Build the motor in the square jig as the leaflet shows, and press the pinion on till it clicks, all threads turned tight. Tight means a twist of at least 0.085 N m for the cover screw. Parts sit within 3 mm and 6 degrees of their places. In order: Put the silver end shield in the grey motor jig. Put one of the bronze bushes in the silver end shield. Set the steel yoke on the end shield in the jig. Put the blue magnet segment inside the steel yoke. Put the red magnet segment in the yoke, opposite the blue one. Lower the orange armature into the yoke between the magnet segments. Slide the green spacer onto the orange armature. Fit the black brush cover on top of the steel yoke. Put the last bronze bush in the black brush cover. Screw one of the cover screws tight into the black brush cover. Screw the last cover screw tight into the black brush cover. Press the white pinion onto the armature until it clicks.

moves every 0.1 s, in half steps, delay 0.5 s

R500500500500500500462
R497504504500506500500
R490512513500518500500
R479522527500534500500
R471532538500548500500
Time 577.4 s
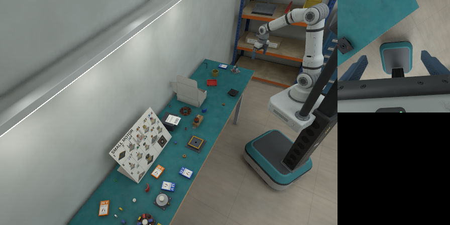C547 R660752620500600500588500548110e698642552

R466538545500558500500
R462542548500564500500
R460544550500566500500
R459544552500568500500
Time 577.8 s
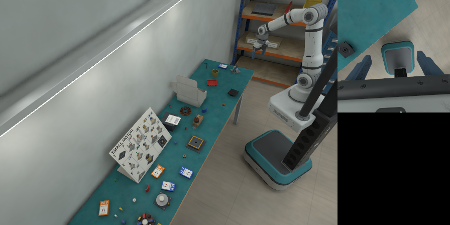C547 R659753622500600500592500540089e697643554

R459544554502568500500
R461544552502568500500
R460546550502568500500
R461546552502568500500
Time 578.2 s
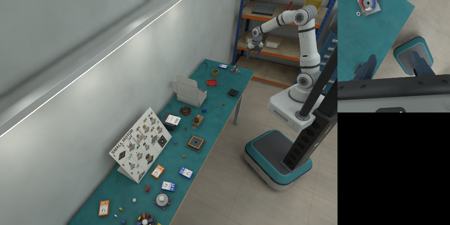C547 R652761631500600500600500499072e691648564

R461548552500568500500
R461550552500568502500
R464552549502564502500
R466550545502558500500
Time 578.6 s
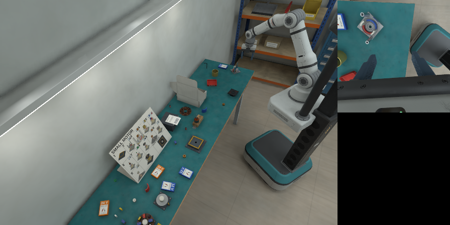C547 R643770642500600500588500452072e683657576

R472544534502546500500
R481536523502532500500
R491522511500516502500
R499508504500506502500
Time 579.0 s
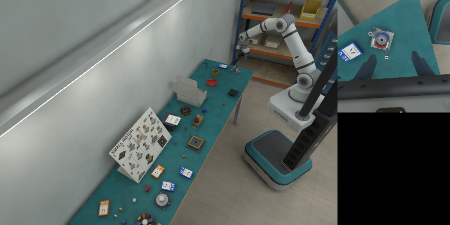C547 R635781653500600499555499416072e676669587

hold
hold
R500500498
hold
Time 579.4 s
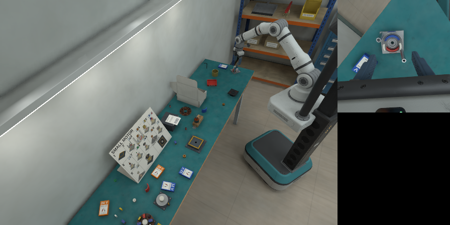C547 R630790660501600500528500404072e671679594

R500502500
R498514502
R498532502
R500550500
R500562500
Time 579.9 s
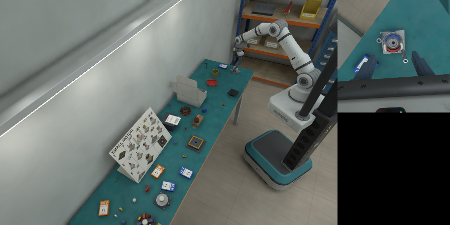C547 R630790660500600500527500404072e671680595

R500562500
R500554500
R500540498
R502530498
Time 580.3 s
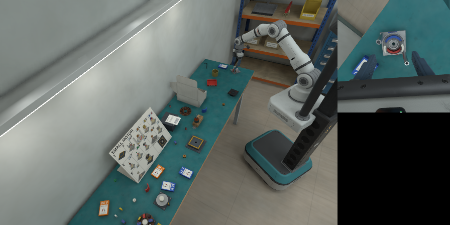C547 R630795660500600500527500404072e670682596

R500516500
hold
R500498500
R500498500502500500467
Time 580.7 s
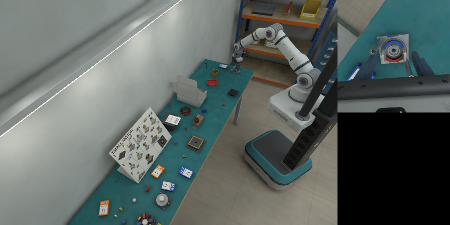C547 R630807660500600500527500404072e668689599

R500498500
hold
hold
hold
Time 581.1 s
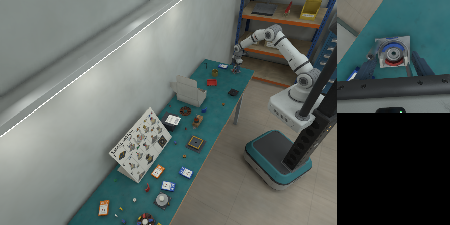C547 R630810660500600500527500404072e667691600

hold
hold
hold
R500482500
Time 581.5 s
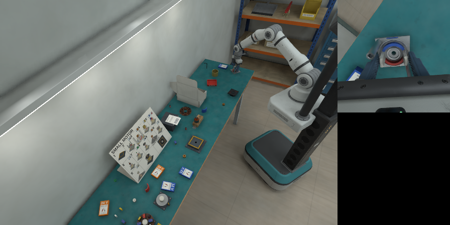C547 R630810660500600501527501404054e667691600

R500460500
R501430496500496500500
R503410490500492500500
R505398479500482500500
R509396464500472500500
R513400450498462500500
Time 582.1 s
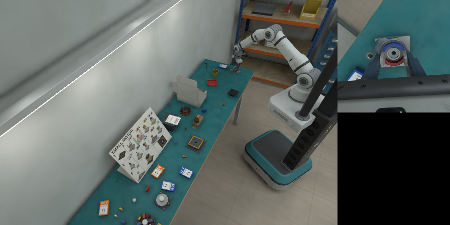C547 R630809660500600500527500404052e667690600

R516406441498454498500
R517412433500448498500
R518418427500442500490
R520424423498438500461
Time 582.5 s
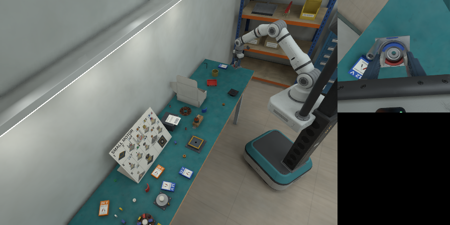C547 R630792658500600501533501406052e670679594

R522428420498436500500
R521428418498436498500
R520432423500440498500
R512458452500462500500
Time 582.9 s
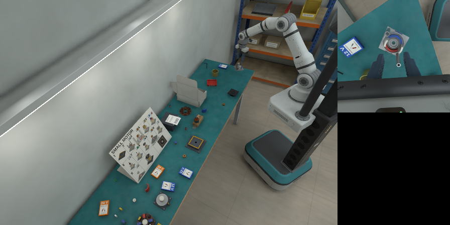C547 R633773647500600501561500421039e676664581

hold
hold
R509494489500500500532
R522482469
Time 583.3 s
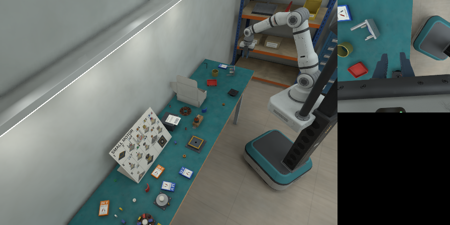C547 R638757630500600501590501456020e684651565

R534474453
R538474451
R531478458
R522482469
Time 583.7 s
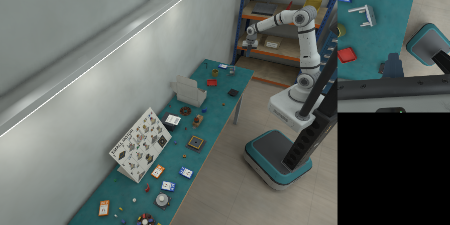C547 R639752624500600501596501471000e687647559

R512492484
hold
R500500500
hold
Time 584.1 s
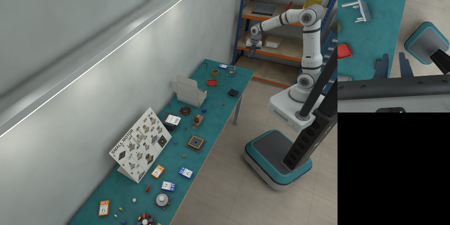C547 R645748616499600501596501472026e693643551

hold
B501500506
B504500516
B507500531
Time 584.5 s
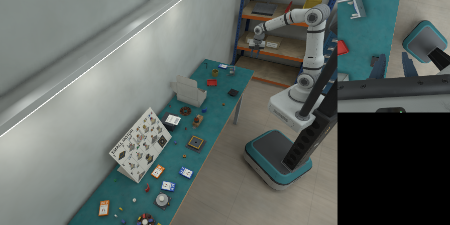C547 R648746612499600501596501472032e696641547

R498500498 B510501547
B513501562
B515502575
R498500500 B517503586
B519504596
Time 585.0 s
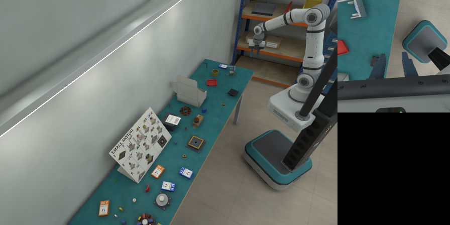C547 R647745612499600501596501472032e696641547

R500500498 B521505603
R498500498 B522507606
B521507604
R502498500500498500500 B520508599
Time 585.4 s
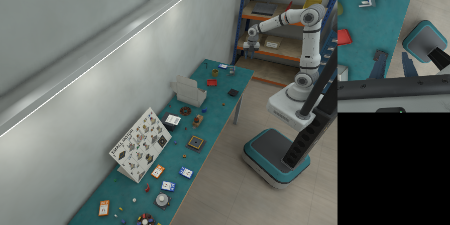C547 R634745607499600501599501483032e690641548

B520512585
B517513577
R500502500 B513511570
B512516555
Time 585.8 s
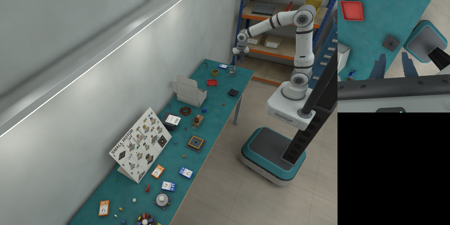C547 R610746592499600501600501506032e678641547

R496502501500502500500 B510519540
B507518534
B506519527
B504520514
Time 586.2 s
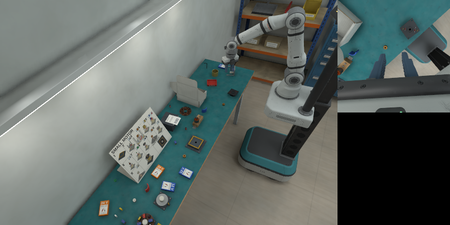C547 R588746569500600501594500533032e666641544

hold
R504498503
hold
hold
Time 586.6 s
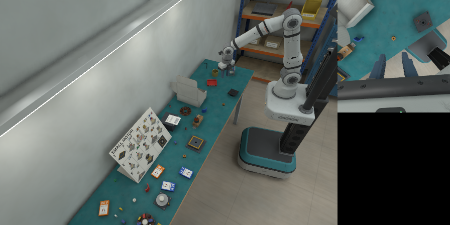C547 R580746556499600501589501545032e660641542

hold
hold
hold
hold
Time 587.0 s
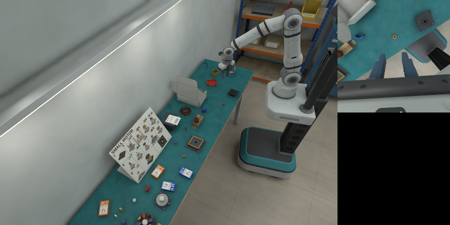C547 R580745555499600501589501546032e660641541

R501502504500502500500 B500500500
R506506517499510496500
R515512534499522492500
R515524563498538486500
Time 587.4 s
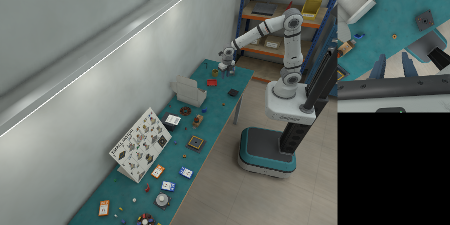C547 R580745554499600500589501546032e660641541

R517536584500550482500
R529538595501558480500
R531538599505560477500
R528540603507562475500
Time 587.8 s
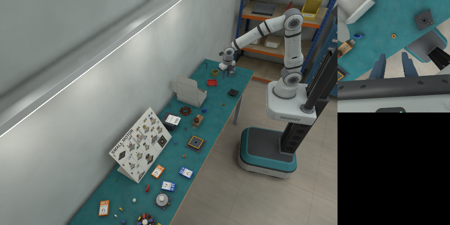C547 R582746555500600500590500544032e661641541

R528540603509562475500
R530540603513560474500
R530540601515558474500
R528540601519558473500
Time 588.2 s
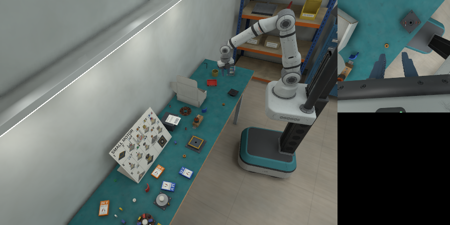C547 R585752571511599498599489513032e653644548

R530540601521558475500
R530538601523556475500
R530538601525556472500
R528538603527554472500
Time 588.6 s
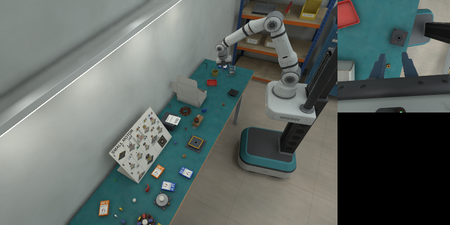C547 R591760592528596494591472468032e642651561

R528540603528554472500
R530540601530552472500
R531540599532550471500
R531542597534546471500
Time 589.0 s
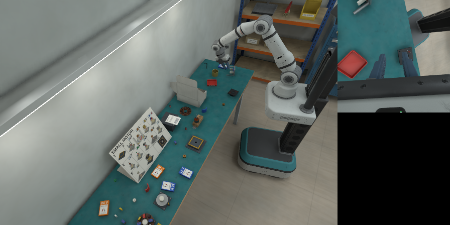C547 R597769613542590492563464431032e634662575

R535544594534544471500
R535544580531538476500
R535540562526528480500
R531532532516516488500
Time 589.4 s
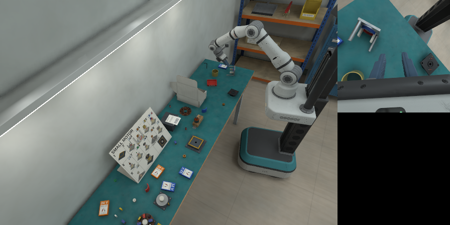C547 R603777634556582488523471407032e628677591

R526526511
R514514500
hold
hold
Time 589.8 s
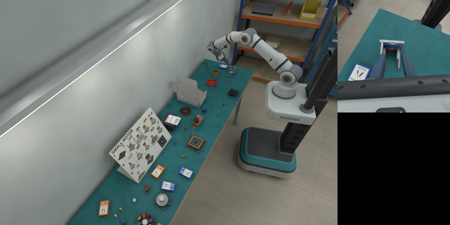C547 R610786654568572486488492401032e626696604

R501512504
R503526508
R505538507
R503540506
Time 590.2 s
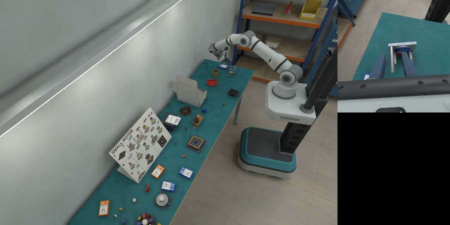C547 R615791658571569486480500402032e627702607

R502538502
R500528500
R500516500
R500504500
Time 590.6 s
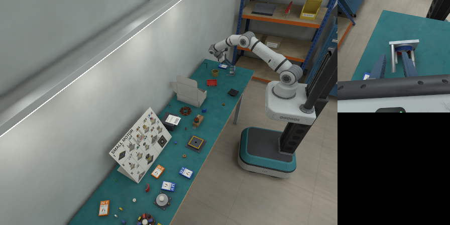C547 R616795659571569486481500402032e626704608

hold
R502498500500502500468
hold
R500500500
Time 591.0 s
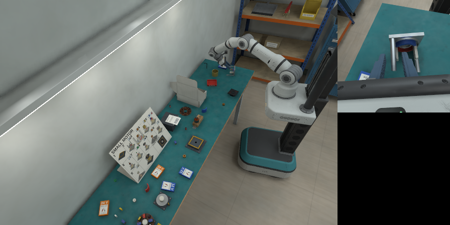C547 R616802659571569486481500402032e626709610

hold
hold
hold
hold
hold
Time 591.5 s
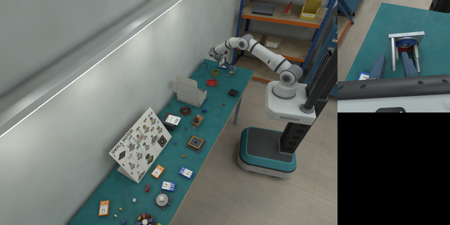C547 R616802659570569486480500402032e626710610

hold
hold
R500478500
R500456500
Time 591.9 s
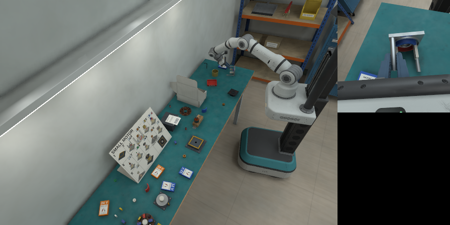C547 R616802659570569486480500402011e625710610

R501424496500498500500
R505406489496494501500
R509394475486486502500
R514396456474480503500
R520402437467472507500
R524410426461466509500
R527418416457462510500
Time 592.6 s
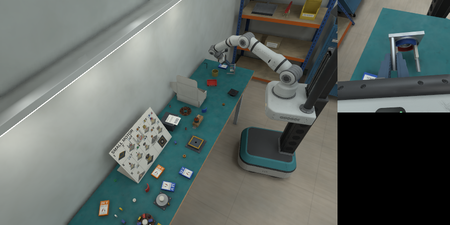C547 R616794659570570486481500402011e627704609

R528426411453460508500
R530430409451456509500
R530432407451456511500
R532434405451456513500
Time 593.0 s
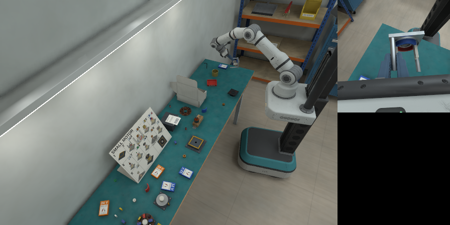C547 R619773651570570486495485401011e631685601

R532436405451456511500
R528438411453458510500
R524444422457462510500
R518458441467472509500
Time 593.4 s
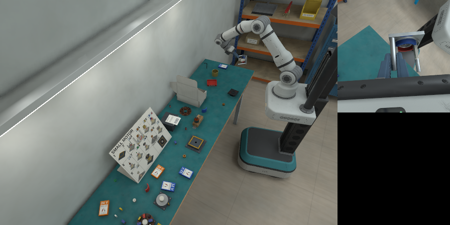C547 R625758633569570484525456414011e639666587

R513472460476482505500
R505484479488490502500
R501494492496496499500
hold
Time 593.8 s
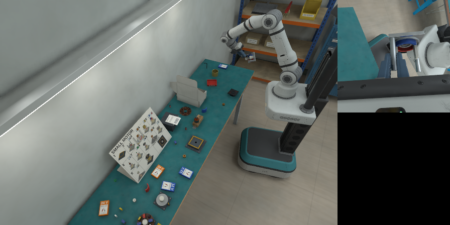C547 R631745614568571483553435445011e649652573

R500500502
hold
hold
R498498498 B500500500
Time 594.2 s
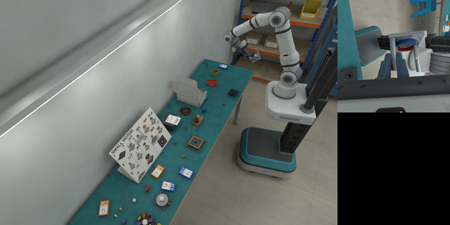C547 R634738605568571481563431465011e654647566

B502500505
B504500513
B506500525
B507501537
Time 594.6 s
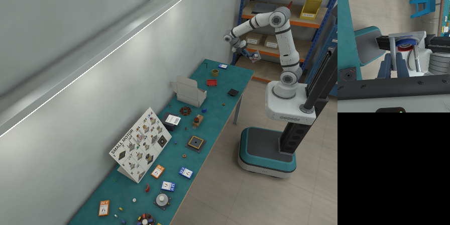C547 R634738605568571481563430466011e654647566

B509501548
R498500498 B511502557
B514503564
R498500498500498498500 B515503571
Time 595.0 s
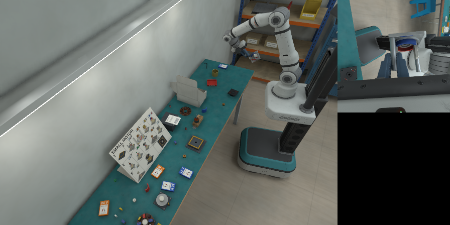C547 R632738604568571481563430466011e653647566

R500498498 B517504577
B518505581
B519507585
B520509589
